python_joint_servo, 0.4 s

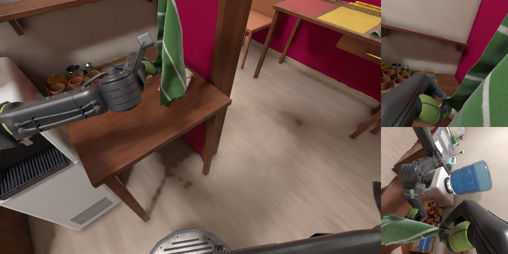R joints 122 27 -90 72 131 -69 -62, 528 -27 430, 45 13 -89, -23 97 3, 0, tips 13 41 123, 17 52 124, 7 45 63, -11 43 56, -22 42 51. L joints 77 32 -80 115 15 -77 136, 574 21 222, 55 -60 -58, -80 -58 -16, 0, tips 14 -39 124, 17 -52 124, 6 -45 63, -10 -43 56, -22 -41 51. Torso joints 375. Base. Head -8 52. Camera 98 -11 537, 61 -9 -79, -14 -99 0
right.servo_j([2.132, 0.464, -1.565, 1.249, 2.287, -1.208, -1.085])
right.gripper.move(0.000)
right.move_thumb(0.013, 0.041, 0.123)
right.move_index(0.017, 0.052, 0.124)
right.move_middle(0.007, 0.045, 0.063)
right.move_ring(-0.011, 0.043, 0.056)
right.move_little(-0.022, 0.042, 0.051)
left.servo_j([1.350, 0.556, -1.405, 2.002, 0.264, -1.351, 2.379])
left.gripper.move(0.000)
left.move_thumb(0.014, -0.039, 0.124)
left.move_index(0.017, -0.052, 0.124)
left.move_middle(0.006, -0.045, 0.063)
left.move_ring(-0.010, -0.043, 0.056)
left.move_little(-0.022, -0.041, 0.051)
torso.move(0.375)
base.move(0.000, 0.000, 0.000)
head.move(-0.140, 0.908)

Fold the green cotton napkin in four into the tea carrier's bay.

right.servo_j([2.171, 0.547, -1.576, 1.414, 2.263, -1.121, -1.043])
right.move_thumb(0.017, 0.049, 0.120)
right.move_index(0.019, 0.041, 0.120)
right.move_little(-0.021, 0.041, 0.052)
left.servo_j([1.473, 0.626, -1.425, 1.965, 0.439, -1.206, 2.073])
left.move_thumb(0.017, -0.051, 0.119)
left.move_index(0.019, -0.042, 0.120)
left.move_little(-0.021, -0.041, 0.052)
torso.move(0.373)
head.move(-0.142, 0.907)
